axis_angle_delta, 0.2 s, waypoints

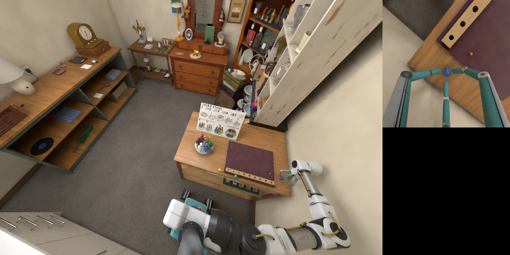R 533 -603 853, 0 0 -100, 96 27 0, 34, tips 0 -24 199, 20 12 199, -21 12 199. Base. Camera 45 13 1956, 51 21 -83, 37 -93 -1

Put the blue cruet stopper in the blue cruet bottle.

position: 0.1 0.2 -2.5; rotation: 0.54 0.26 -0.80 0.4; gripper: 3.4; thumb: 0.0 0.0 0.0; index: 0.0 0.0 0.0; middle: 0.0 0.0 0.0
base: 0.0 0.0 0.0
